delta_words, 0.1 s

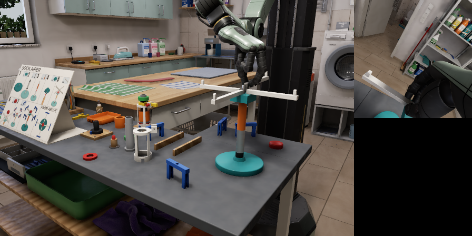R 216 133 843, 8 100 -1, 71 -6 -70, 6, tips 19 43 148, 32 68 150, 9 69 149, -13 51 67. Base. Camera 402, 0 28 96, 100 0 0

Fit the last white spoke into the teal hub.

R down 3 close 6t503525491i497487495m499488494r500500500 B500500500
